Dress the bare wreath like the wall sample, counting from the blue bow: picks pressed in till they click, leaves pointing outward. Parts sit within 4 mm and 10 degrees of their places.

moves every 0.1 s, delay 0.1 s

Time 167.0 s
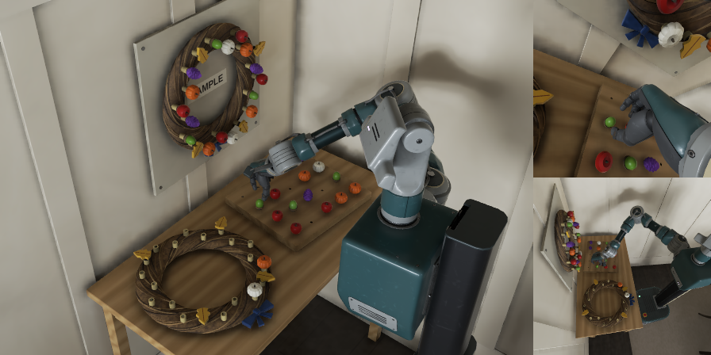C539 R495805610498600504448496585023t515521624i515573625m507544574r490540566l479539560e585722592

R500518499
R500521499500501501500e497512501
R499517499
R500513499
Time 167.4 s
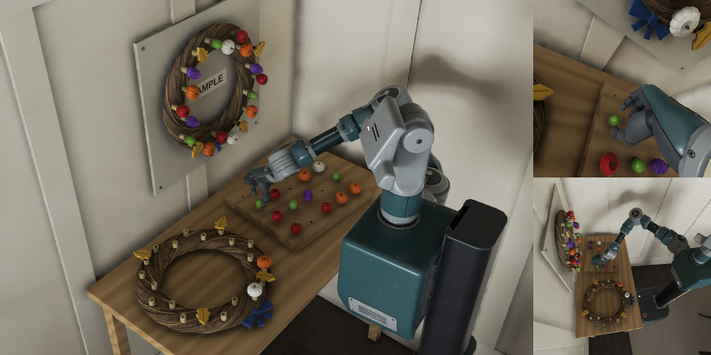C539 R494812610498600504448496585023t515520624i515573625m507544574r490540566l479539560e583725592

R500508499
hold
hold
R500500499
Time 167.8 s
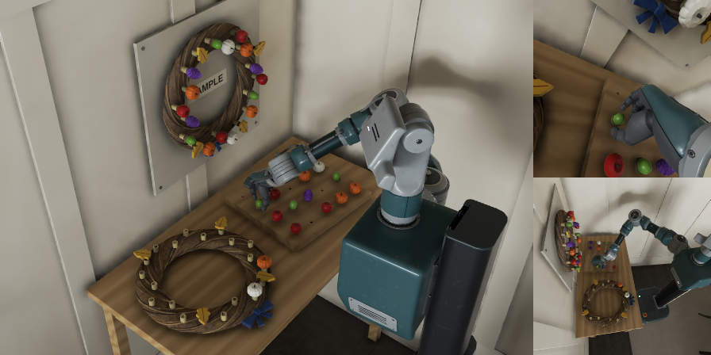C539 R494814610497600504448495585023t515520624i515573625m507544574r490540566l479539560e582728592

hold
Rt500503500i500498500
Rt500509500i500492500
Rt500511500i500488500
Rt500504499i500496499m500500499r500500499l500500499
Rt501500500i500499500m499500500
Rt500501499i500497499
